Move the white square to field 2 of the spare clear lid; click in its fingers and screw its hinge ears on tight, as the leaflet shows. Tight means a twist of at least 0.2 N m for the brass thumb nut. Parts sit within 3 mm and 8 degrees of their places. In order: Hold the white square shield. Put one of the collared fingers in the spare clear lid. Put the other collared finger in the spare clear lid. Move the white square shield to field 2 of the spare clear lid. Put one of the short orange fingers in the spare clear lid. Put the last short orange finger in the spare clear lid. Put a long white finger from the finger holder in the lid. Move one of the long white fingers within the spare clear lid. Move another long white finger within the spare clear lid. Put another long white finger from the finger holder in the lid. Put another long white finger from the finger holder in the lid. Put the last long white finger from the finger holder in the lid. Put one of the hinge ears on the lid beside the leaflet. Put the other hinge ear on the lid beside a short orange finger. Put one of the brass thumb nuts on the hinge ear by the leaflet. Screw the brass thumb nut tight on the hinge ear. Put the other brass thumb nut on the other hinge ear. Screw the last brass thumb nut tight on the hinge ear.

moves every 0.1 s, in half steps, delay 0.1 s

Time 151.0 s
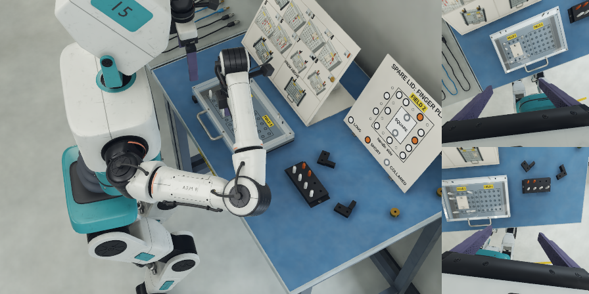C555 R498798470500600500526500403128e504764403 L465798536500600500526500403128e449758604

hold
B500500498
B499500492
B499500483
B498500475
B497500467
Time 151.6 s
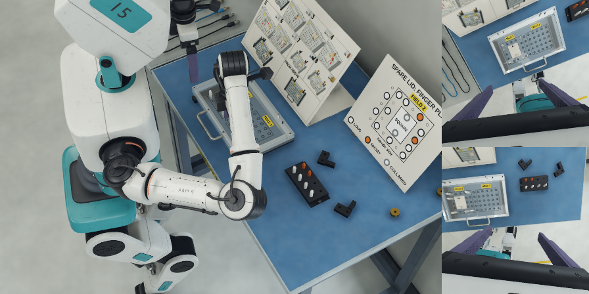C555 R497798466500600500521500402128e499764399 L466798533500600500522500402128e454758602

R500500498 B497500460
L500500498 B496500452
B496500446
B495500440
B495501435
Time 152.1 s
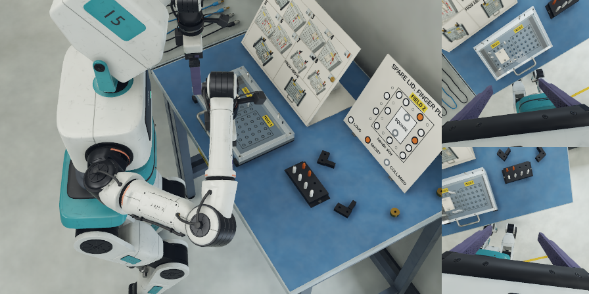C555 R489798449500600500503500400128e479765382 L472798520500600500503500400128e473758590

B494501430
B494500426
R500500498 B494500422
B494501420
L500500500 B494501419
